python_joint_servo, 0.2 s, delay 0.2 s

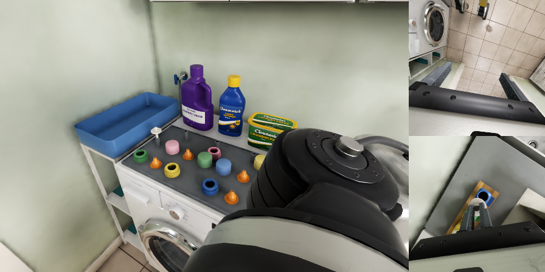R joints 100 144 -67 48 -128 88 35, -304 -732 212, -25 -24 -94, -68 74 0, 13. L joints 152 29 -120 90 -39 97 -130, 379 140 451, 0 0 -100, 0 100 0, 110. Torso joints 473. Base. Head -63 34. Camera 80 -79 514, 37 -74 -56, -89 -45 0
right.servo_j([1.754, 2.518, -1.173, 0.840, -2.235, 1.540, 0.607])
right.gripper.move(0.013)
left.servo_j([2.646, 0.501, -2.095, 1.576, -0.680, 1.693, -2.266])
left.gripper.move(0.110)
torso.move(0.473)
base.move(0.000, 0.000, 0.000)
head.move(-1.101, 0.600)

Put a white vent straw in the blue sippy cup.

right.servo_j([1.738, 2.508, -1.165, 0.786, -2.228, 1.518, 0.572])
right.gripper.move(0.009)
left.servo_j([2.646, 0.501, -2.095, 1.577, -0.680, 1.693, -2.266])
